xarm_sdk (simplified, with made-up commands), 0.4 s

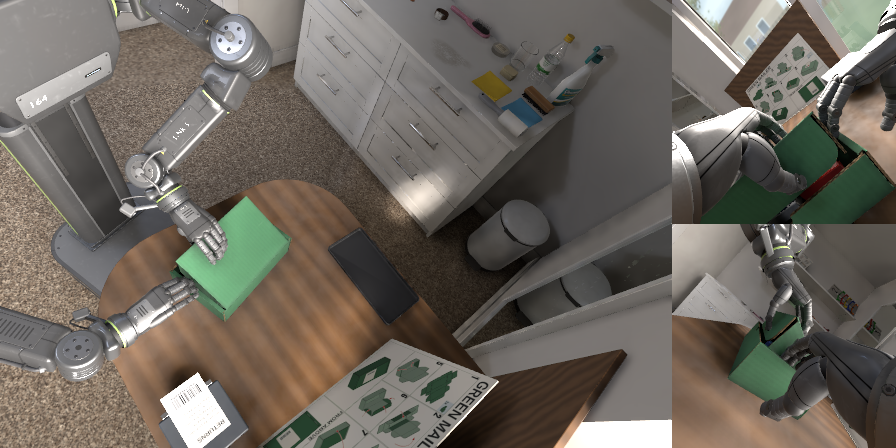R 512 -151 57, 11 59 -80, 13 79 60, 60, tips 13 2 104, 18 75 105, 3 75 105, -11 76 102, -23 77 91. L 505 -56 106, 42 -5 -91, -90 10 -42, 53, tips 12 -5 104, 17 -72 105, 3 -71 105, -10 -68 102, -23 -69 92. Base. Camera 787 -272 888, -11 51 -86, 81 55 22
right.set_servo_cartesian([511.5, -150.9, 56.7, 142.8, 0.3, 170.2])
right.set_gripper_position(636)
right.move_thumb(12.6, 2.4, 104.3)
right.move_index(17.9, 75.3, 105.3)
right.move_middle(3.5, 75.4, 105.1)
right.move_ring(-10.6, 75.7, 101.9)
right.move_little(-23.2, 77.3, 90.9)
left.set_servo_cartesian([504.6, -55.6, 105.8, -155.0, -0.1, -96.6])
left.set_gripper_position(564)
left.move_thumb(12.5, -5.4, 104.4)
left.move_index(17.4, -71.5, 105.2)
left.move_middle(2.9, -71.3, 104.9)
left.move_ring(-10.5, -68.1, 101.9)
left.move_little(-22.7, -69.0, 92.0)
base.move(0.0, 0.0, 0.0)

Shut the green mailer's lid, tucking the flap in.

right.set_servo_cartesian([511.1, -151.9, 47.3, 144.2, 0.0, 170.2])
right.set_gripper_position(481)
right.move_thumb(12.6, 2.0, 104.3)
right.move_index(17.9, 68.3, 106.3)
right.move_middle(3.5, 59.5, 103.1)
right.move_ring(-10.7, 75.4, 102.5)
right.move_little(-23.4, 76.7, 91.3)
left.set_servo_cartesian([490.7, -50.1, 98.0, -167.7, -0.1, -96.6])
left.set_gripper_position(533)
left.move_thumb(12.7, -8.3, 104.4)
left.move_index(17.5, -71.8, 105.1)
left.move_middle(3.9, -70.7, 105.0)
left.move_ring(-10.5, -69.0, 102.0)
left.move_little(-23.0, -69.5, 91.9)
base.move(0.1, 0.0, 0.0)
